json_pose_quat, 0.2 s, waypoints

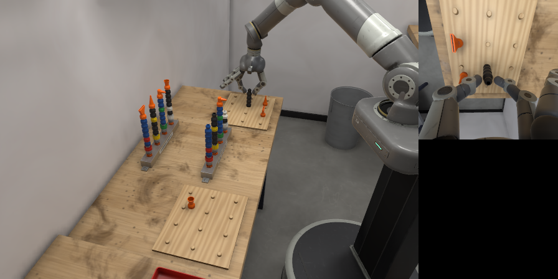R 374 -592 88, 5 -2 -100, 91 -40 5, 25, tips 0 -26 176, 30 123 158, 0 23 178, -30 124 157. Base. Camera 708 776 840, -8 -80 -60, -99 12 -2
{"arm": {"position": [0.374, -0.592, 0.088], "rotation": [0.022, 0.837, 0.547, 0.013], "gripper": 0.025, "thumb": [0.000, -0.026, 0.176], "index": [0.030, 0.123, 0.158], "middle": [0.000, 0.023, 0.178], "ring": [-0.030, 0.124, 0.157]}, "base": [0.000, 0.000, 0.000]}

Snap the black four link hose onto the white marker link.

{"arm": {"gripper": 0.017, "thumb": [0.000, -0.021, 0.176], "index": [0.030, 0.126, 0.156], "middle": [0.000, 0.018, 0.178]}}
